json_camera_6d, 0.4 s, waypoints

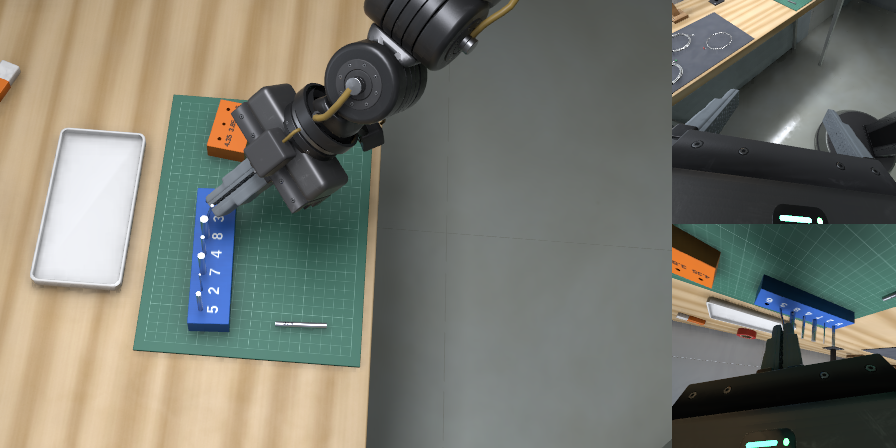R -109 -23 1091, -70 50 51, 52 84 -12, 2. L 371 498 690, -56 -31 77, 82 -34 46, 110. Camera 1015, 5 -48 -88
{"right": {"position": [-0.109, -0.023, 1.091], "rotation": [0.492, -0.185, 0.850, 0.523, 0.844, -0.119], "gripper": 0.002}, "left": {"position": [0.371, 0.498, 0.690], "rotation": [-0.118, -0.891, -0.439, 0.823, -0.335, 0.459], "gripper": 0.110}}

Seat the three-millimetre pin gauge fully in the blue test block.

{"right": {"position": [-0.115, -0.031, 1.092], "rotation": [0.577, -0.061, 0.815, 0.553, 0.763, -0.334], "gripper": 0.001}, "left": {"position": [0.371, 0.498, 0.690], "rotation": [-0.118, -0.891, -0.439, 0.823, -0.335, 0.459], "gripper": 0.110}}
